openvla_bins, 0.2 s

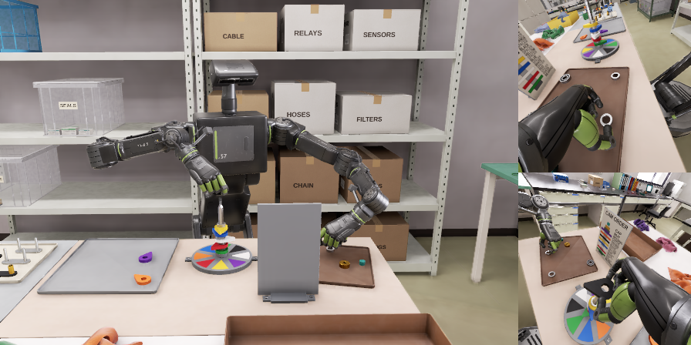R -126 68 1324, 31 84 45, 59 20 -78, 23, tips 17 21 106, 17 73 107, 6 45 64, -10 43 57, -22 42 52. L 243 247 1430, -14 80 58, 93 -9 35, 23, tips 17 -21 107, 17 -73 107, 6 -43 74, -10 -40 66, -21 -40 59. Base. Camera 642, 0 -96 -26

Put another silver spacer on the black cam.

130 129 128 128 128 128 21 128 128 128 128 128 128 128 128 128 128 128 128 128 128 128 129 131 129 128 129 130 61 128 128 128 128 128 128 128 128 128 128 128 128 128 128 128 128 128 128
